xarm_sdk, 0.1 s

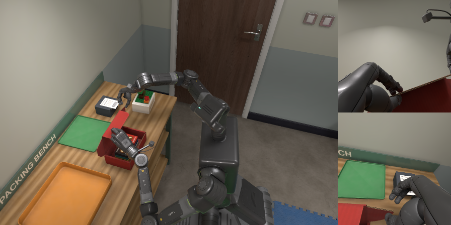R 591 -312 219, 17 31 -93, 87 -49 -1, 26, tips 15 26 124, 24 67 125, 6 67 125, -10 40 66, -22 39 60. L 573 -90 225, 71 -62 -33, -38 6 -92, 2, tips 15 -39 123, 24 -54 127, 6 -58 126, -10 -43 56, -22 -42 50. Base. Camera 170 804 1311, 9 -70 -70, -99 -15 2
right.set_servo_cartesian([591.3, -312.5, 219.1, -179.6, -20.8, 60.8])
right.set_gripper_position(232)
right.move_thumb(15.0, 26.1, 124.5)
right.move_index(23.6, 67.2, 125.4)
right.move_middle(6.3, 67.4, 125.0)
right.move_ring(-9.7, 40.5, 66.2)
right.move_little(-21.6, 39.3, 60.0)
left.set_servo_cartesian([573.4, -90.4, 224.6, -109.9, -11.0, -126.8])
left.set_gripper_position(19)
left.move_thumb(14.6, -38.8, 123.4)
left.move_index(24.5, -54.3, 126.9)
left.move_middle(6.1, -57.6, 126.3)
left.move_ring(-10.0, -43.3, 55.6)
left.move_little(-22.0, -41.9, 50.5)
base.move(0.0, 0.0, 0.0)

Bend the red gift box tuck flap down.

right.set_servo_cartesian([591.7, -312.6, 219.0, -179.6, -20.8, 60.8])
right.set_gripper_position(233)
right.move_thumb(14.9, 26.4, 124.5)
right.move_index(23.6, 67.4, 125.4)
right.move_middle(6.3, 66.7, 124.7)
right.move_ring(-9.8, 40.6, 65.6)
right.move_little(-21.0, 39.3, 59.8)
left.set_servo_cartesian([575.5, -90.6, 230.5, -113.1, -13.0, -126.2])
left.set_gripper_position(23)
left.move_thumb(16.6, -38.8, 122.4)
left.move_index(24.5, -58.4, 125.9)
left.move_middle(6.1, -57.6, 125.3)
left.move_ring(-10.1, -43.5, 55.6)
left.move_little(-21.7, -41.9, 50.4)
base.move(-0.1, -0.1, 0.0)
